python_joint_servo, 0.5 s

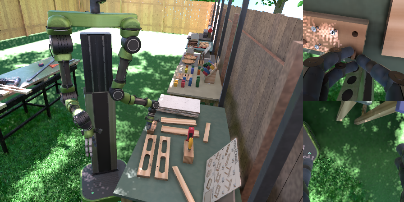R joints -15 -5 106 21 -115 33, 425 -93 989, 33 9 -94, 92 -27 29, 126, tips 0 -75 146, 12 74 147, -12 74 147. L joints 94 -22 94 19 -92 57, 70 388 836, -26 0 -97, 84 -49 -22, 0, tips 0 13 144, 12 -8 146, -12 1 143. Torso joints 832. Base. Camera 1468 -78 1867, -84 29 -46, 30 95 6
right.servo_j([-0.257, -0.095, 1.843, 0.365, -2.001, 0.568])
right.gripper.move(0.126)
right.move_thumb(0.000, -0.075, 0.146)
right.move_index(0.012, 0.074, 0.147)
right.move_middle(-0.012, 0.074, 0.147)
left.servo_j([1.637, -0.391, 1.636, 0.331, -1.613, 0.990])
left.gripper.move(0.000)
left.move_thumb(0.000, 0.013, 0.144)
left.move_index(0.012, -0.008, 0.146)
left.move_middle(-0.012, 0.001, 0.143)
torso.move(0.832)
base.move(0.000, 0.000, 0.000)

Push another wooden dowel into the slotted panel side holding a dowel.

left.servo_j([1.578, -0.413, 1.745, 0.351, -1.679, 1.075])
left.move_thumb(0.000, 0.008, 0.143)
left.move_index(0.012, -0.002, 0.145)
left.move_middle(-0.012, -0.002, 0.144)
